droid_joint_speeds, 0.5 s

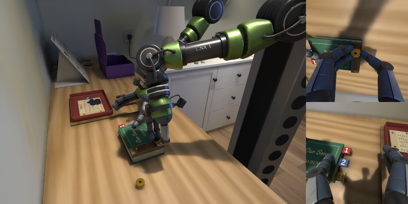R joints -20 9 47 81 -45 -1, 547 41 52, 74 36 -56, 49 -87 9, 120, tips 0 -69 146, 12 68 147, -12 68 147. L joints -9 4 73 -32 -93 -65, 453 212 62, 1 -8 -100, -24 97 -8, 13, tips 0 15 145, 12 -16 146, -12 -15 146. Torso joints 830. Base. Camera 543 636 423, -15 -87 -47, -99 16 2

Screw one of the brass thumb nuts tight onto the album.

[0.00, 0.00, 0.00, 0.00, 0.00, 0.00, 0.17, 0.000, 0.000, 0.000, 0.000, 0.000, 0.000, 0.000, 0.000, 0.000, 0.08, -0.25, 0.28, 0.24, 1.14, -1.86, 1.00, 0.000, 0.000, 0.000, 0.000, 0.000, 0.000, 0.000, 0.000, 0.000, 0.000, 0.000, 0.000, 0.000]
